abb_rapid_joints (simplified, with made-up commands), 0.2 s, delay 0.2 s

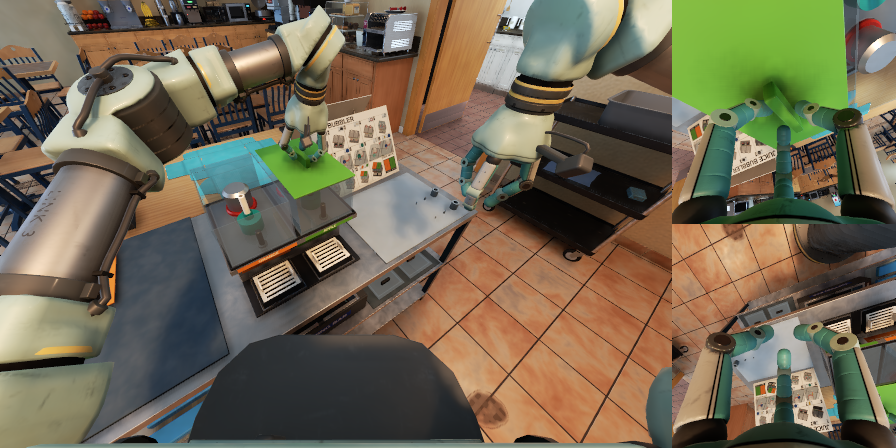R joints 113 50 -83 111 -118 136 121, 416 -250 364, 0 0 -100, 29 96 0, 27, tips 0 -22 146, 19 10 146, -18 11 146. L joints 107 9 -91 65 -140 125 134, 632 83 334, 26 22 -94, -57 82 4, 29, tips 0 23 147, 19 -11 147, -19 -12 147. Torso joints 361. Base. Camera 108 -2 617, 69 0 -72, 0 -100 0
T_ROB_R: MoveAbsJ [113.3,49.8,-83.2,110.8,-117.7,136.3,121.0], v10, fine, tool0;
T_ROB_R: g_MoveTo 27.4;
T_ROB_R: Set_thumb [0.0,-22.0,146.4];
T_ROB_R: Set_index [19.1,10.4,146.1];
T_ROB_R: Set_middle [-18.5,10.9,146.1];
T_ROB_L: MoveAbsJ [106.7,9.2,-90.7,65.3,-140.3,125.2,133.8], v10, fine, tool0;
T_ROB_L: g_MoveTo 29.3;
T_ROB_L: Set_thumb [0.0,23.0,146.6];
T_ROB_L: Set_index [19.5,-10.9,146.6];
T_ROB_L: Set_middle [-19.5,-11.7,146.6];
Set_torso [361.3];
Set_base [0.0,0.0,0.0];

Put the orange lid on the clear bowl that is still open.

T_ROB_R: MoveAbsJ [113.3,49.7,-83.2,110.9,-117.7,136.3,121.1], v10, fine, tool0;
T_ROB_R: g_MoveTo 27.7;
T_ROB_R: Set_thumb [0.0,-21.6,146.0];
T_ROB_R: Set_index [19.1,10.5,146.1];
T_ROB_R: Set_middle [-18.5,11.1,146.0];
T_ROB_L: MoveAbsJ [112.5,13.1,-91.8,66.8,-137.8,128.6,129.0], v200, fine, tool0;
T_ROB_L: g_MoveTo 29.6;
T_ROB_L: Set_thumb [0.0,22.8,146.2];
T_ROB_L: Set_index [20.1,-11.0,146.8];
T_ROB_L: Set_middle [-19.3,-11.6,146.2];
Set_base [0.0,0.2,0.0];
